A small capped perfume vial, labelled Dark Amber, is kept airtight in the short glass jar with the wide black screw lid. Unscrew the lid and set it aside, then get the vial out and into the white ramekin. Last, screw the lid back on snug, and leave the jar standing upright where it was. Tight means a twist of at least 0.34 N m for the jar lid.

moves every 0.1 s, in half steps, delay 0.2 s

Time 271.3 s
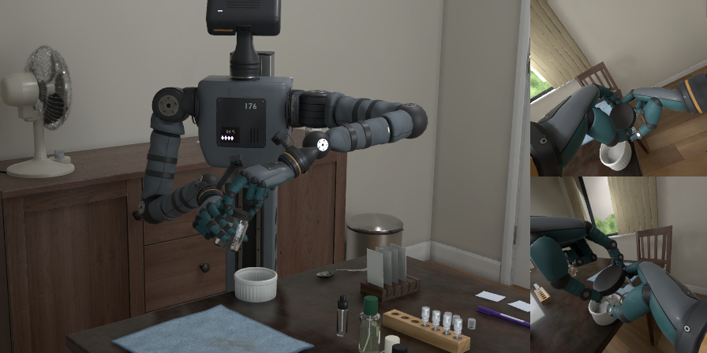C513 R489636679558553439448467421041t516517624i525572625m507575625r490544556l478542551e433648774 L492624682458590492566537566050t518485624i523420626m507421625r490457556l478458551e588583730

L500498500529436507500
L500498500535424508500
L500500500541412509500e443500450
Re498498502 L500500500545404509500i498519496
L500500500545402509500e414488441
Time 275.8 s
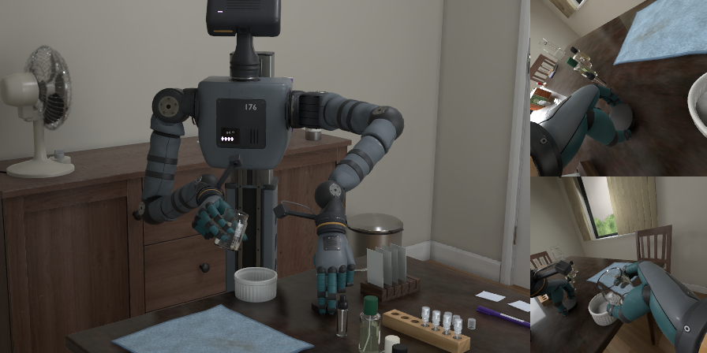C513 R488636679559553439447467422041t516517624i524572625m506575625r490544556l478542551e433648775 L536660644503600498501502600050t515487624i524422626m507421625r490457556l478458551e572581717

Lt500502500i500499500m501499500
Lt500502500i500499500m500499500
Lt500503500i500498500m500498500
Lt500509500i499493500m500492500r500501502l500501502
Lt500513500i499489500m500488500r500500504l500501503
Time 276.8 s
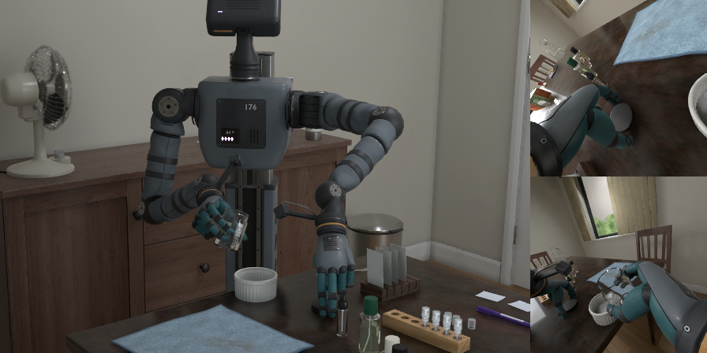C513 R488636679559553439447467422041t516517624i524572625m506575625r490544556l478542551e434648775 L536660644503600498501502600075t515500624i524410625m507408625r490460561l478460556e572581717

Lt500499500r500500502
Ll500500501
R499500496500496502500 L499498504t500500501i500498500m500498500r500499502
R502500486497486508500 L499488504
R505502468491472515500 L500472502502500502500t500499500
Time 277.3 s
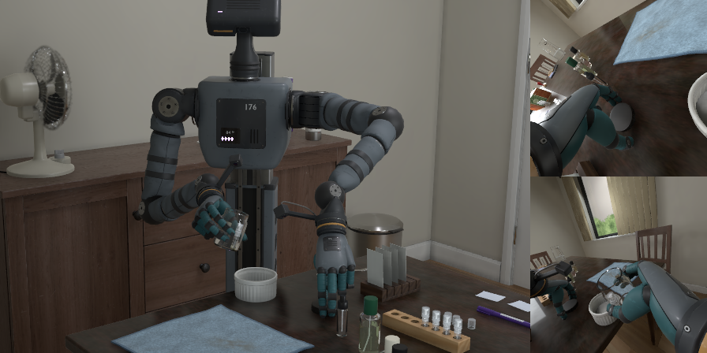C513 R489636679559553439448467421041t516517624i524572625m506575625r490544556l478542551e433648774 L536660644503600498501502600074t515500624i524410625m507411625r490460565l478461559e572581717

R511504447488456522500 L498456502t500498500
R511506435488450526500 L499454504501498504500
R506504438488452524500 L499466504t500499500
R507502444488454522500 L499478504502500502500
R506502450491458521500 L499486504
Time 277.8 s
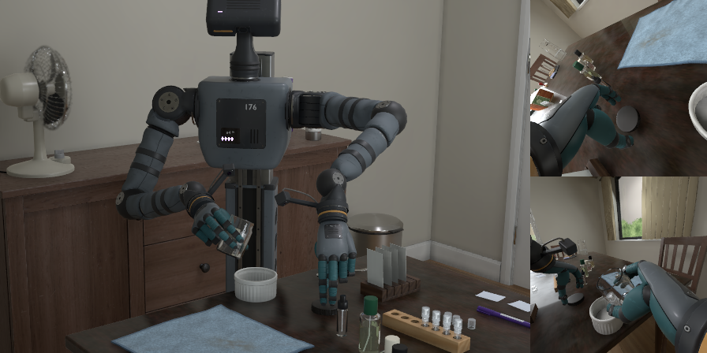C513 R492638665568561458489452413041t516517624i525572625m507575625r490544556l478542551e416635753 L536651644501600499500501600075t515498624i524408625m507409625r490460566l478461560e575577719

R505500458491466519500
R504500464491472517500
R504500466493474515500 L499498504
R502500466494474513500
R501498468494476513500
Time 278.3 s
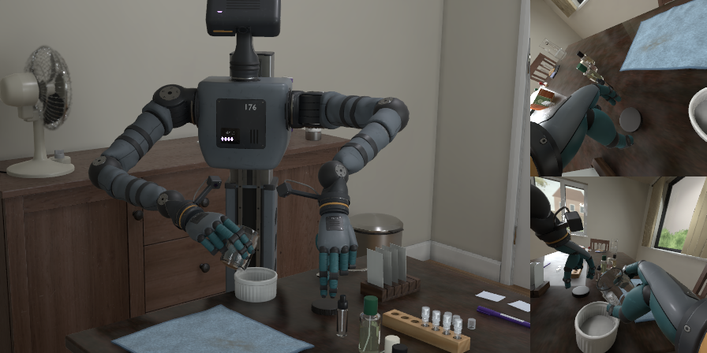C513 R495640654568569475525447419041t516517624i525572625m507575625r490544556l478542551e411607732 L536650644500600500500500600074t515498624i524408625m507409625r490460566l478461560e575577719

R500496478494482511500
R499496492
L497498504
hold
hold
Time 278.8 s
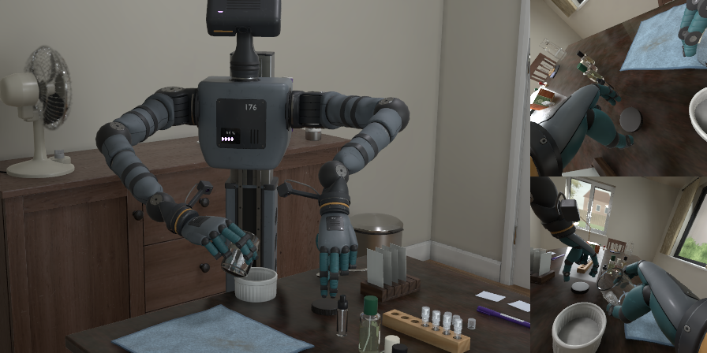C513 R495640649565573481539446426041t516517624i525572625m507575625r490544556l478542551e418593724 L536650644500600500500500600074t515498624i524408625m507409625r490460566l478461560e575576719

R499500504t496535489i498486497m499484493
hold
R499500506
hold
hold
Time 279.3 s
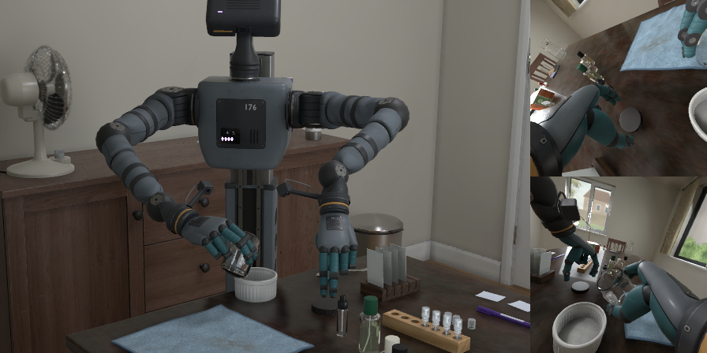C513 R495640649565573481539446425041t516517624i524572625m507575625r490544556l478542551e418593724 L536650644500600500500500600074t515498624i524408625m507409625r490460566l478461560e575576719

hold
R499502506487500506500
R501506506472502512500
R502514511457502517500
R502516511442504523500
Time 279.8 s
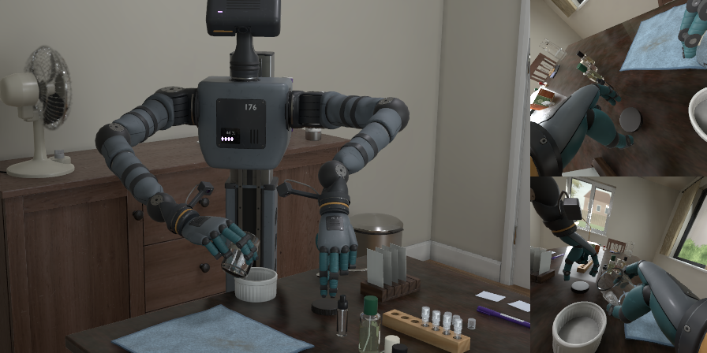C513 R495641649562574474541441431041t516517624i525572625m507575625r490544556l478542551e416598726 L536650644500600500500500600074t515498624i524408625m507409625r490460566l478461560e575576719

R502516512430504531500
R502514512425504538500
R506506515426502545500
R509500520431502549500
R511494522441506549500
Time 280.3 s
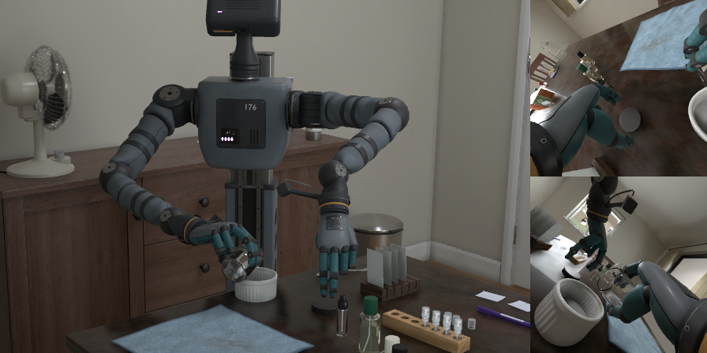C513 R495645650542561433559425469041t516517624i525572625m507575625r490544556l478542551e419625740 L536650644500600500500500600074t515498624i524408625m507409625r490460566l478461560e575576719

R511492520454508547500
R509494518468514547500
R506500513482520546500
R504506511495528544500e523504496
R503510509505534543500e533498483
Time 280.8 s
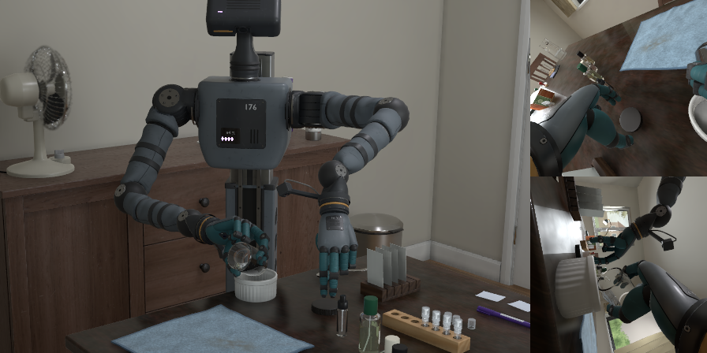C513 R497643653512539408587452491041t516517624i525572625m507575625r490544556l478542551e425635748 L536650644500600500500500600074t515498624i524408625m507409625r490460566l478461560e575577719

R501506506512538540500
R501506504516540539500
R501502504518540537500
R499500504518542537500
R499500504518540535500e574460455
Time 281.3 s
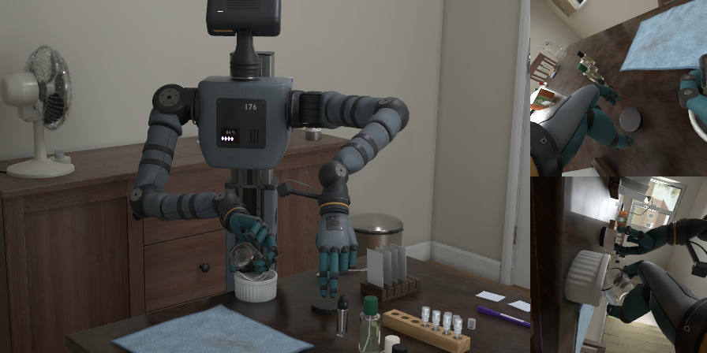C513 R496645655461542418589495455041t516517624i525572625m507575625r490544556l478542551e439634742 L536650644500600500500500600074t515498624i524408625m507409625r490460566l478461560e575576719

R497500504519538533500e567444448
R495498503516532527500e557446459
R497498504512522516500e543458473
R497496504505512509500
hold
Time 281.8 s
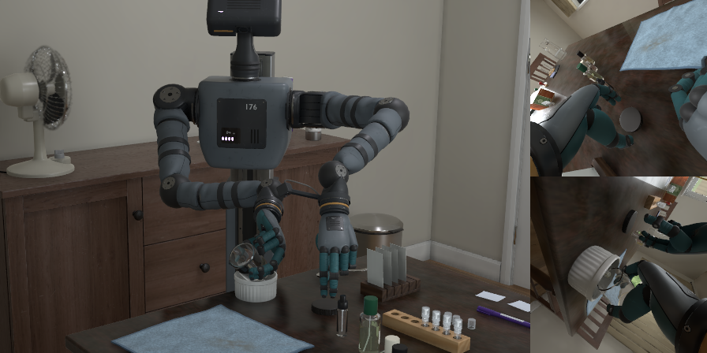C513 R495645656429537440569524432041t516517624i525572625m507575625r490544556l478542551e455622732 L536650644500600500500500600074t515498624i524408625m507409625r490460566l478461560e575576719

hold
R498500502500500498500
R498500502
R498496502
R494490497e498486489
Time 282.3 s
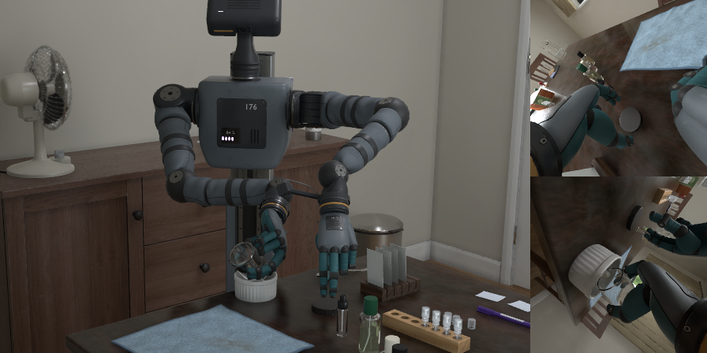C513 R494645656426536443566527430041t516517624i525572625m507575625r490544556l478542551e456621731 L536650644500600500500500600074t515498624i524408625m507409625r490460566l478461560e575576719

R491484490e493478483
R486474484500500498500e489470478
R481468479501498492500e478466476
R481468481504492476500e453468478
R482476487509486455500e430478484
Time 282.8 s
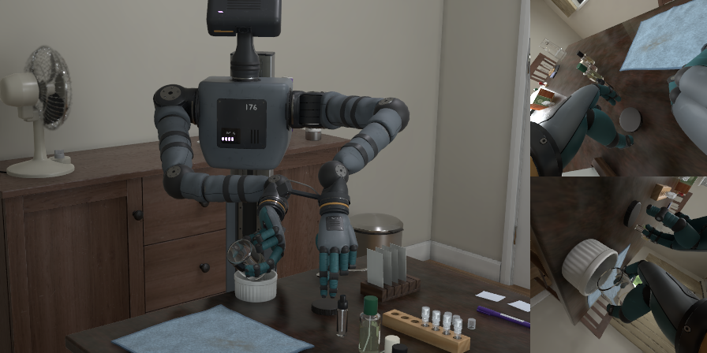C513 R492640652427538443568525431041t516517624i525572625m507575625r490544556l478542551e453616727 L536650644500600500500500600074t515498624i524408625m507409625r490460566l478461560e575576719

R479484492515480436500e411500502
R479492494517476422500e403518521
R478496496516474415500
R480498499516476413500
R481498505514484415500
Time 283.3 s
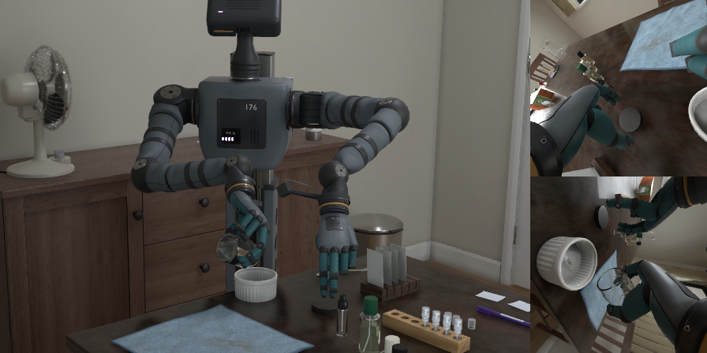C513 R489638649475577441583486447041t516517624i525572625m507575625r490544556l478542551e429616729 L536650644500600500500500600074t515498624i524408625m507409625r490460566l478461560e575576719

R481498515514500417500
R489498533517522422500
R496498550520538426500
R500498561522548431500
R498500564523554433500e580594604
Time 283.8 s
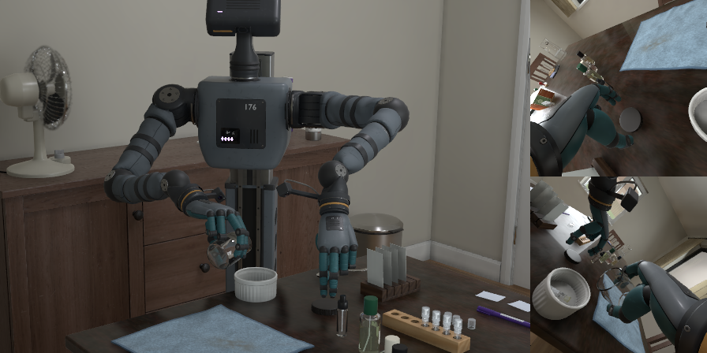C513 R488638654530581450555443439041t516517624i525572625m507575625r490544556l478542551e420631745 L536650644500600500500500600074t515498624i524408625m507409625r490460566l478461560e575576719

R498502564525556433500e584572603
R498502564525556433500e581548596
R498500562525554435500e579532588
R499498557522548443500e571518572
R499498540515536458500e551508549
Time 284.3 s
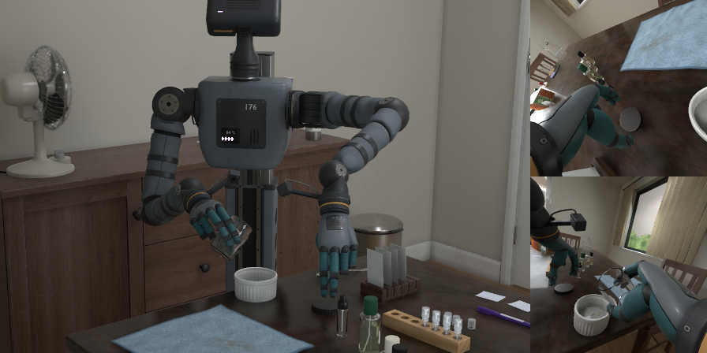C513 R488637671552566446479448417041t516517624i525572625m507575625r490544556l478542551e441649773 L536650644500600500500500600074t515498624i524408625m507409625r490460566l478461560e575577719

R500498526510524473500e530502525
hold
hold
R500500502500500500500
hold
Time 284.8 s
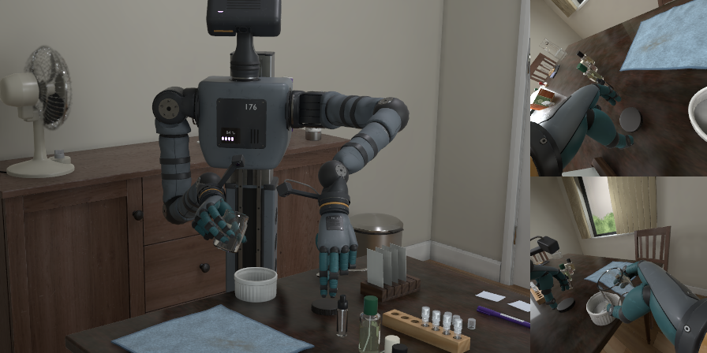C513 R488637678556556439447467422041t516517624i525572625m507575625r490544556l478542551e448650781 L536650644500600500500500600074t515498624i524408625m507409625r490460566l478461560e575577719

hold
L500514500t500499500i500502500
L498530498t500494501i500504501m499503500r500500499l500500499
L498538500t500498500i500503500m500502500r500501500l501500500
L498540500t500493500i500504500m500504500r500500499l501500499e484516489
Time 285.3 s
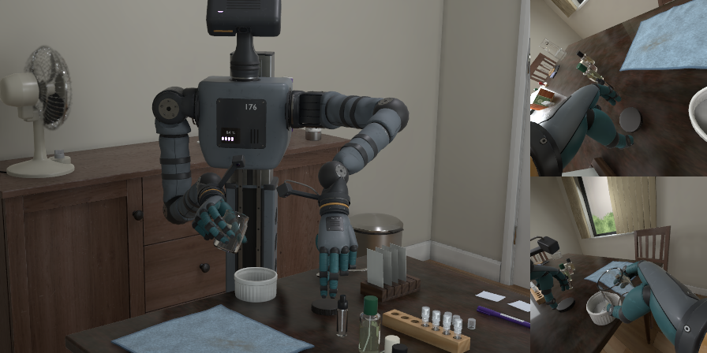C513 R488637678556556439447467422041t516517624i525572625m507575625r490544556l478542551e448650781 L536652644500600500500500600073t515497624i524409625m507409625r490460566l478461560e574578718

L498532502t500485499i499508500m500507499r500500497l500500498
L498518502t500501500i500499500m500501500r500499500l500501500
L500506502m500498500r500500501l500500501
Rt496535490m499483493 Lt500509500
Lt500506499
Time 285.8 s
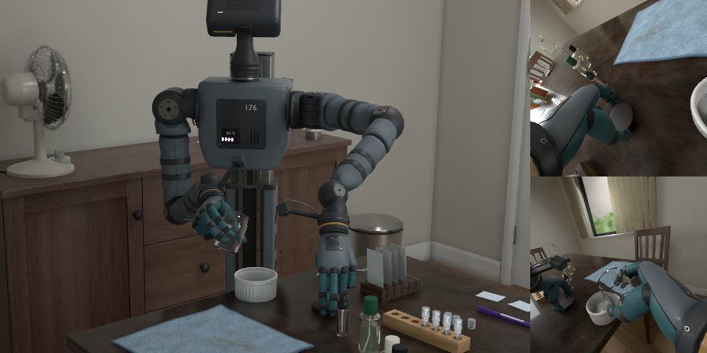C513 R488637678556556439447467422041t516517624i525572625m507575625r490544556l478542551e448650781 L536660644500600500500500600059t515488625i523414626m506414625r490460565l479461559e572581717

Lt500499499i500503500m500503500
Lt500495500i500505500m500505500
Lt500493500i500505500
Lt500494500i500505500m500505500
Lt500495500i500505500m500505500
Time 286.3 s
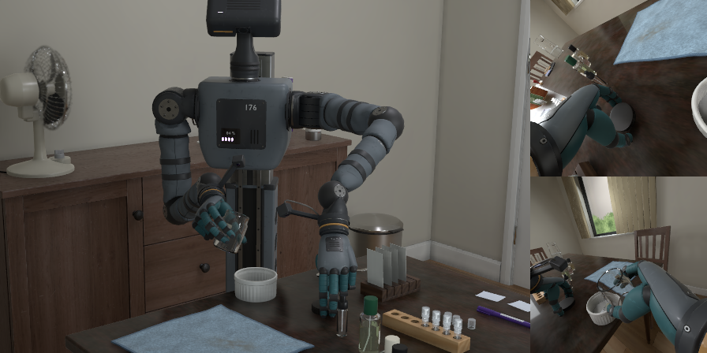C513 R488637678556556439447467422042t515517624i525572625m507575625r490544556l478542551e448650781 L536660643500600500500500600059t515491624i524416625m506416625r490460566l479461559e572581717

Lt500495500i500505500m500505500
Lt500500501i500501500m500500501
Rt498536489i498487497m499483492 Lt501486499i499506500m500505499r500500499l500500499
Lt502471494i499512498m500512497r500500497l500500497
Lt503461490i499518497m499518495
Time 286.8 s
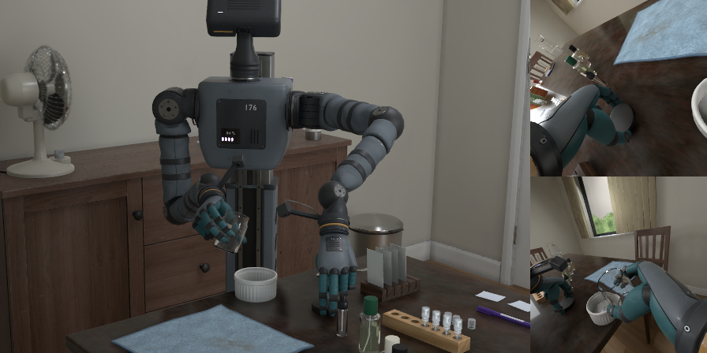C513 R488637678556556439447467422042t515517624i525572625m508575625r490544556l478542551e448650781 L536660644500600500500500600053t515488625i524420625m506419625r490460566l479461559e572581717

Lt503464490r500500497l501499497
L497500504t503463489i498521496m499520494r500500497l501499498
Ll501499498
Lt502463489r500500497l500500498
Rt499536489
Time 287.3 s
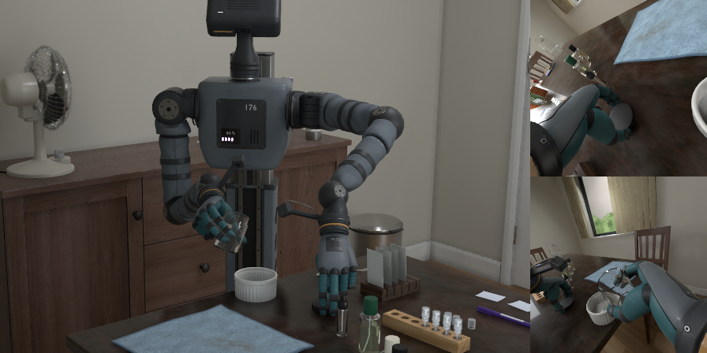C513 R488637678556556439447467422041t515517624i525572625m508575625r490544556l478542551e448650781 L536660644500600500500500600050t516485624i524420625m506420625r490460561l479460555e572581717

L499498504r500499497l500500498
L500486502
Re487496492 L497470504
L490446511500494502500r499499498l500499498
Re484498487 L482428521499484504500
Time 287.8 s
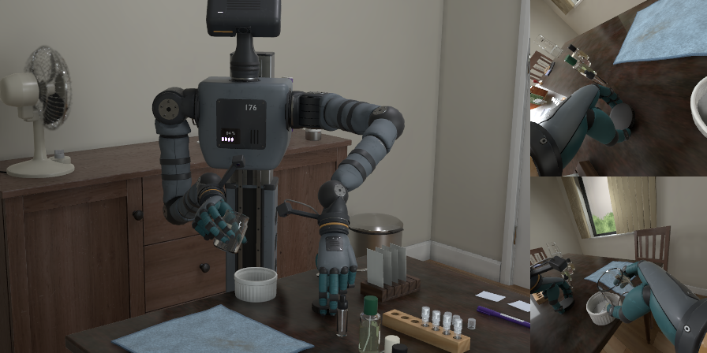C513 R488637678556556439447467422041t515517624i525572625m508575625r490544556l478542551e447650781 L536657644500600500500500600050t515485624i524420625m506420625r490459558l479460552e573580717

L468420537498470510500
R498496502502500502500e484498485 L450420555499456516500r500498499
Rt500536489m498483492e483498483 L443424566503446521500
R498498502500500502500e484498485 L436426571505442521500
Re486500488 L433430574507438521500
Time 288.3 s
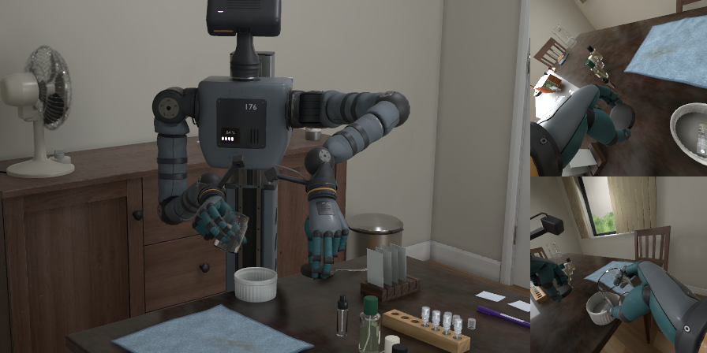C513 R488637678555557439448467421041t515517624i525572625m508575625r490544556l478542551e443649778 L526637655488599498468499595050t515485624i524420625m506420625r490457556l478459551e575570720

Re486498486 L430434578508436524500
R499498504500500502500e486496486 L428440579512436526500
Re486496486 L428444579516438527500
L431456576514442529500
R498498502502500502500e486496486 L436472567510448528500e461480490
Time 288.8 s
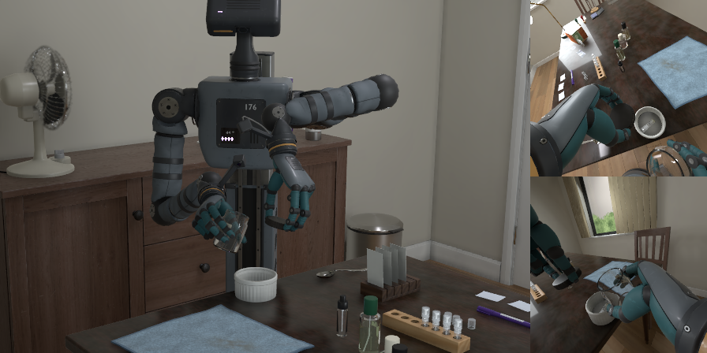C513 R488637678554558439448466422041t516517624i525572625m508575625r490544556l478542551e439649775 L509621673470595493427482566050t515485624i524420625m506420625r490457555l478459551e565561717

Re483494483 L452496547502462527500
Re484496485 L466516525494476523500
Re486496488 L480524511491488517500
R500498502 L489518504490494511500
Re493496491 L495508503
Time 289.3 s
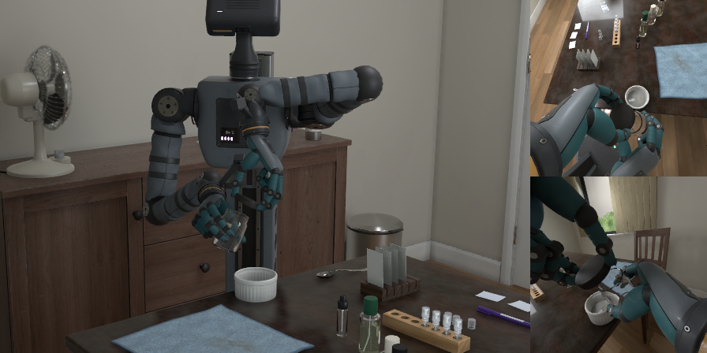C513 R488637678554559440448466421041t516517624i525572625m508575625r490544556l478542551e436648773 L495618684453586481415462536050t515485624i524420625m506420625r490457555l478459551e560560715

L499502504500500502500
L500500502
hold
Rt501536489m498483492
hold
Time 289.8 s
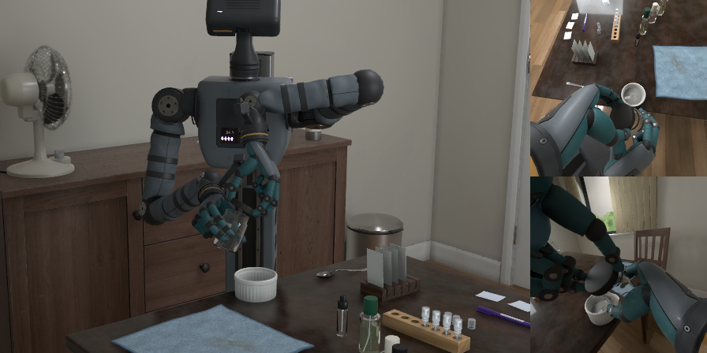C513 R488637678554559440448466421041t516517624i525572625m508575625r490544556l478542551e435648772 L494620684450584477416460536050t515485624i524420625m506420625r490457555l478459551e560561715

R500498502
R500498500
hold
hold
hold
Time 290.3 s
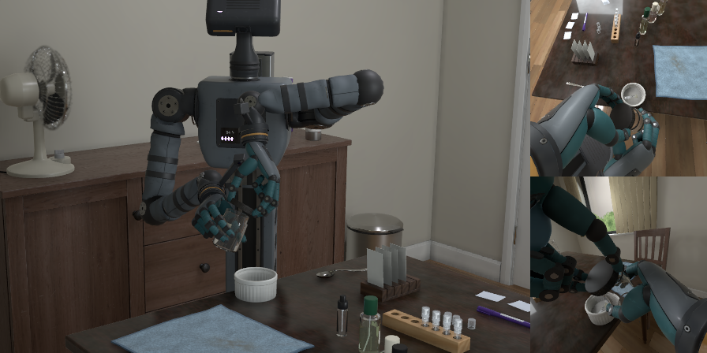C513 R488637678554559440448466421041t517517624i524572625m507575625r490544556l478542551e435648772 L494620684450584477416460536050t515485624i524420625m506420625r490457555l478459551e560561715

L500504502496500501500
L497508504493500503500e505526493
L493510505495500503500e507566483
L495508503495498503500e505588483
L498506498495496503500e500562490
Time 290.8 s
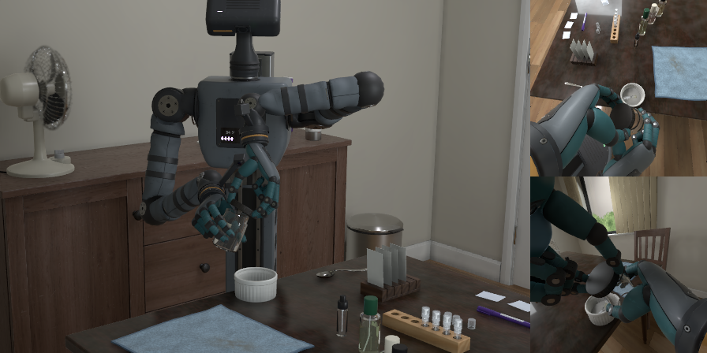C513 R488636678554559440448466421041t517517624i524572625m507575625r490544556l478542551e435648772 L493621684449582475416460537050t515485624i524420625m506420625r490457555l478459551e561567713

L497500493498498502500
Rt499535489 L493498493
L493498495
L495500493
L499500492502502498500
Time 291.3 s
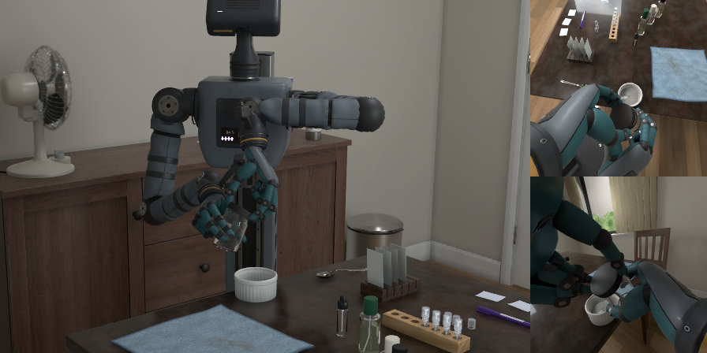C513 R488636678554559440448466421041t517517624i524572625m507575625r490544556l478542551e435648772 L492622683448581473416459537050t515485624i524420625m506420625r490457555l478459551e560575712

L499500494505502495500
L498498498507502495500m501519495
L494498501507502495500
L491496505505502495500
L491496507505502495500
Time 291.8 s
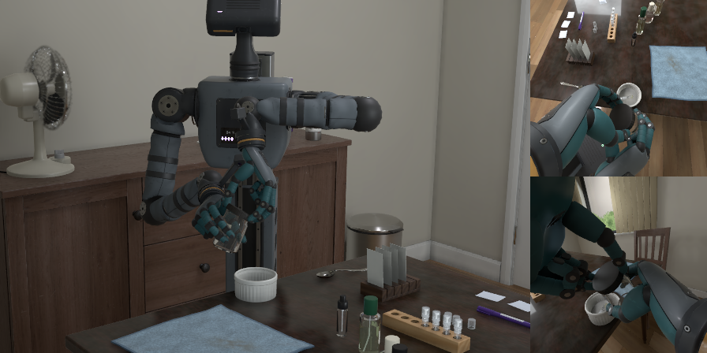C513 R488637678554559440448467421041t517517624i524572625m507575625r490544556l478542551e435648772 L492622681450584477416460536050t514485624i524421625m506420625r490457555l478459551e558575711

L491496505507502495500
Rt498535490 L491498503507502495500
L495500503507504495500
L500504500507504495500
L505504497507502495500t506462489i497520496
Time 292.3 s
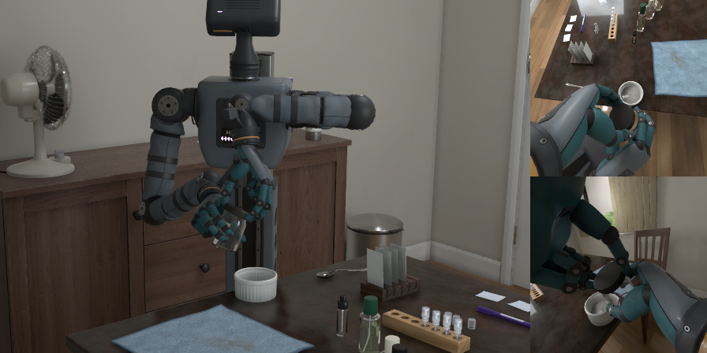C513 R488636678554559440448466421041t517518624i524572625m507575625r490544556l478542551e434648772 L491622682455588483414463536050t513485624i524421625m507420625r490457555l478459551e555573710

L502504498507502495500
L500504502507502495500
L499504504
L499502506500500498500
L499502506
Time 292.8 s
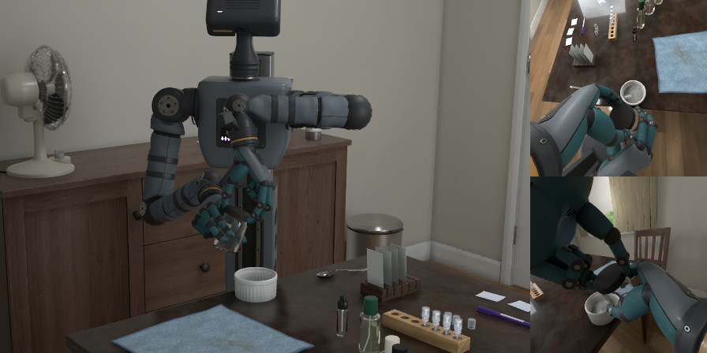C513 R488637678554559440448466421041t517517624i524572625m507575625r490544556l478542551e435648772 L491623681458590490414464535050t515485624i524421625m507420625r490457555l478459551e553574710

hold
hold
L499502504492518499500
L499502504484538497500
L500502502474560496500
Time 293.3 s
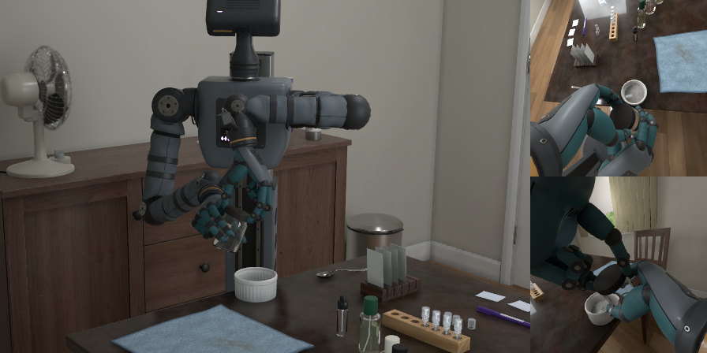C513 R488637678554559440448466421041t516517624i524572625m507575625r490544556l478542551e435648772 L491623682459591490415466541050t516485624i524421625m507420625r490457555l478459551e554573710

L500502502467578493500
L499502504463588492500e565504525
L499502504461592492500
L499502504459594491500
L499504506461594492500e577520547
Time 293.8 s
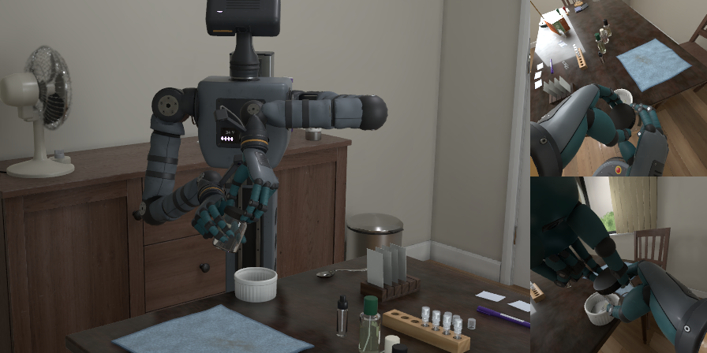C513 R488637678554559440448466421041t516517624i524572625m507575625r490544556l478542551e435648772 L491623682459591492455488589050t516485624i524421625m507421625r490457555l478459551e569575715

L499504506461594492500
L499502506461592494500
L499504506466578494500e537498534
L499504506475564494500
L497504508477558494500
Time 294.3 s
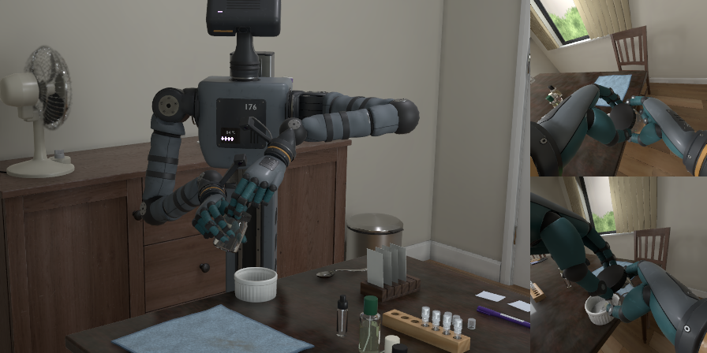C513 R488637678554559440448466421041t516517624i524572625m507575625r490544556l478542551e435648772 L492624682460591493543526587050t517485624i523421625m507421625r490457555l478459551e585577727

L497504506482544497500
Rt498536489i499488497 L499502504490526498500
L499502504494514499500
L499502506496510499500
L499504506498508498500
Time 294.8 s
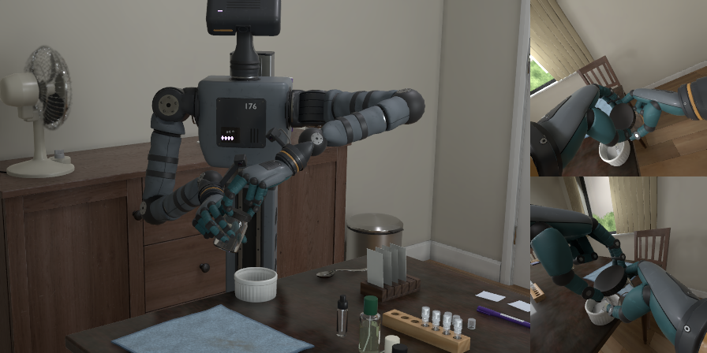C513 R488637678554558439448466421041t516517624i525571625m507575625r490544556l478542551e435648772 L491624682460591493569535564050t517485624i523421625m507421625r490457555l478459551e585572729

L497502504496508497500
L497502504496510499500
L499502504496510499500
L499502504496508497500
L499502504496508497500
